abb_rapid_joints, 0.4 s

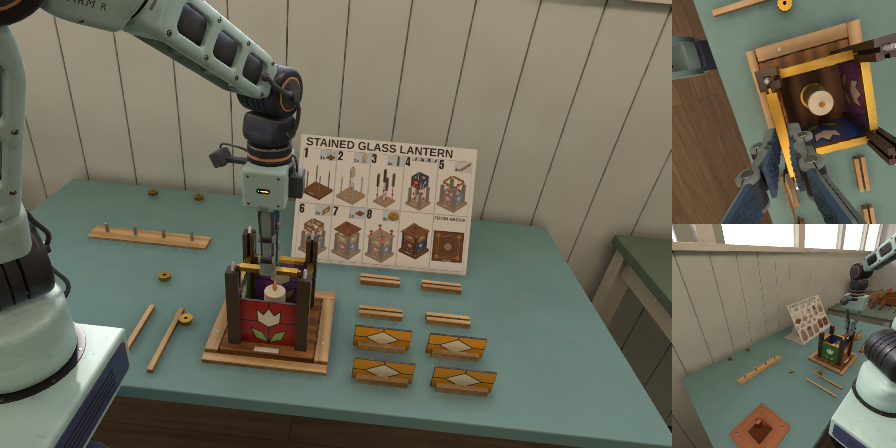R joints -50 -22 -91 124 -27 58 63, 241 -284 206, 1 0 -100, 100 0 1, 11. Torso joints 357. Base. Camera -375 -400 657, 86 2 -51, 7 -99 8
MoveAbsJ [-49.7,-22.4,-91.3,124.2,-26.6,57.8,62.8], vmax, fine, tool0;
g_MoveTo 11.2;
Set_torso [356.8];
Set_base [0.0,0.0,0.0];

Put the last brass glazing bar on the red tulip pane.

MoveAbsJ [-50.1,-22.5,-92.0,124.6,-26.9,57.2,63.0], vmax, fine, tool0;
g_MoveTo 0.2;
Set_base [0.0,-0.1,0.0];
